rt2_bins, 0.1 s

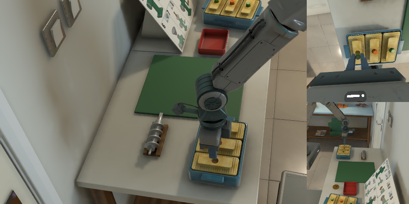R 424 245 109, 0 0 -100, 4 -100 0, 15. Base. Camera 245 924 1047, 30 -63 -72, -94 -31 -13

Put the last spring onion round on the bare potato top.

0 127 129 122 128 128 128 222 128 128 128
